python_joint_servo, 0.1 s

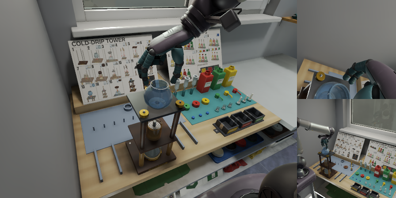R joints 29 3 15 112 42 67 -103, 409 35 1159, 1 3 -100, 33 95 3, 60, tips 15 10 124, 24 84 125, 6 84 125, -10 40 66, -21 39 58. Torso joints 748. Base. Camera 93 226 1383, 69 -36 -63, -41 -91 6
arm.servo_j([0.500, 0.054, 0.256, 1.963, 0.726, 1.172, -1.792])
arm.gripper.move(0.060)
arm.move_thumb(0.015, 0.010, 0.124)
arm.move_index(0.024, 0.084, 0.125)
arm.move_middle(0.006, 0.084, 0.125)
arm.move_ring(-0.010, 0.040, 0.066)
arm.move_little(-0.021, 0.039, 0.058)
torso.move(0.748)
base.move(0.000, 0.000, 0.000)

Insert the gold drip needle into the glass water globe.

arm.servo_j([0.500, 0.052, 0.255, 1.960, 0.725, 1.176, -1.788])
arm.move_thumb(0.015, 0.010, 0.125)
arm.move_little(-0.021, 0.039, 0.059)
